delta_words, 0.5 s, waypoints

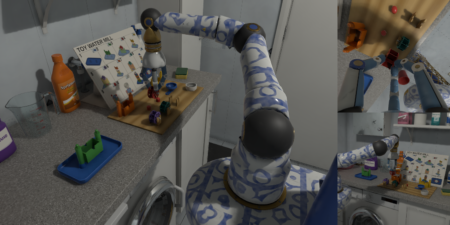R -60 415 841, 1 100 0, 88 0 -47, 16, tips 0 -29 146, 7 6 144, -7 6 144. Base. Camera 559, -1 54 84, 100 2 0

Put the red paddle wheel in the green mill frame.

R left 130 up 35 near 143 tipaway 0 close 15t500509497i495495497m506495496 B500500500
